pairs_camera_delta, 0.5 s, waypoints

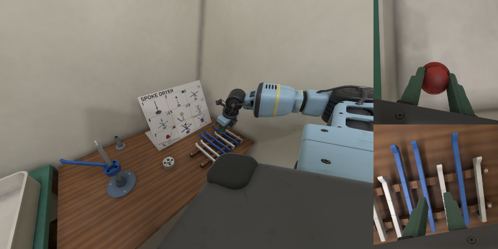R 189 34 674, -7 66 75, 76 -45 47, 26. L -598 363 121, -17 49 86, 92 -23 32, 34. Base. Head -50 38. Camera 1297, 0 -79 -61

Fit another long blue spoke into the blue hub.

R: position x=+61 y=+6 z=+19 rotation rx=-7.0 ry=+2.0 rz=+0.6 | L: position x=+0 y=+0 z=+0 rotation rx=-0.1 ry=+0.0 rz=+0.0 grip=-12 | base forward=+0 left=+0 turn_left=+0.0
